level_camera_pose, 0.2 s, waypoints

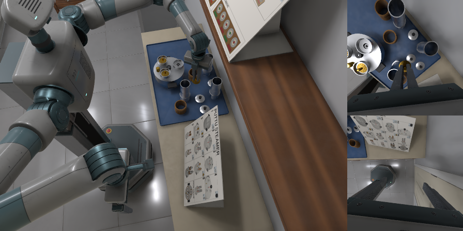R -163 735 140, 0 100 0, 1 0 -100, 128. L 87 1020 766, 0 100 -1, 91 -1 -42, 11. Base. Camera 1209, -3 88 47, 100 4 0
R459684285500600500501500400128 L522755442500600499591499458011 B500500500

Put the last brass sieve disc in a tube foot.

L517754458500600499587499451000
